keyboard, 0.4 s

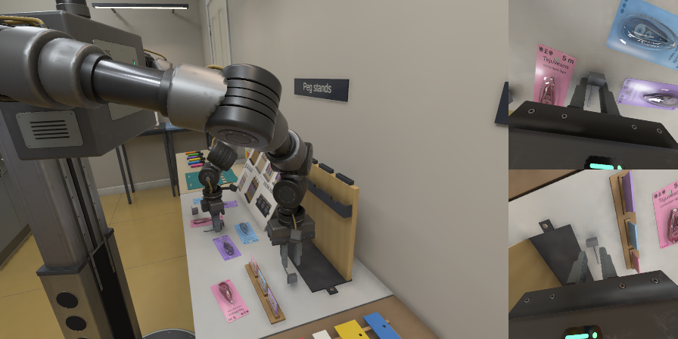R 72 472 576, 0 100 0, -97 0 -23, 24. L -167 531 852, 0 100 0, 37 0 -93, 24. Base. Camera 543, -2 34 94, 100 5 0

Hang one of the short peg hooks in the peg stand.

L> x21
